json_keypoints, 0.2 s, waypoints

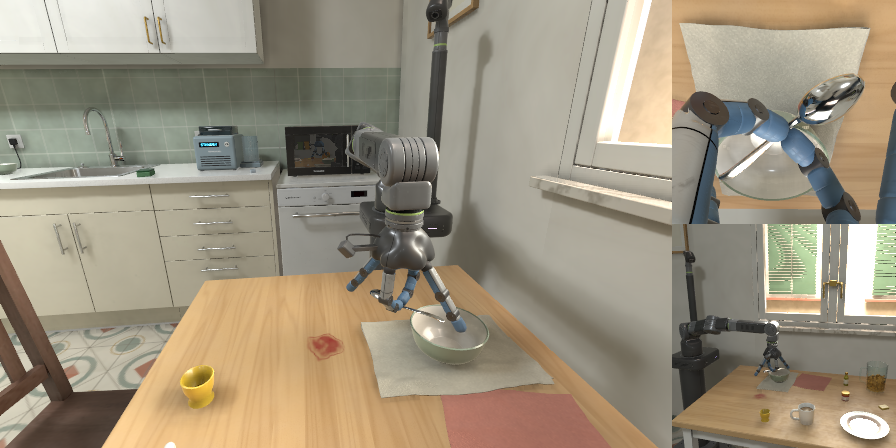R 663 -170 93, 0 0 -100, -72 69 0, 0, tips 0 -7 133, 104 0 138, 0 8 133, -103 0 139. Camera 1134 -324 401, -95 9 -30, 10 99 -2
{"arm": {"points": [663.5, -170.2, 213.4, 670.1, -177.1, 93.3, 655.7, -163.2, 93.4], "thumb": [0.0, -7.1, 132.6], "index": [103.8, 0.0, 138.1], "middle": [0.3, 8.5, 132.7], "ring": [-103.1, 0.3, 138.6]}}

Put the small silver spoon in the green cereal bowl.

{"arm": {"points": [677.8, -116.6, 211.3, 684.6, -123.4, 91.3, 669.8, -109.2, 91.4], "thumb": [0.0, -3.1, 129.8], "index": [103.6, 0.0, 138.4], "middle": [0.2, 2.6, 128.8], "ring": [-103.1, 0.2, 138.9]}}
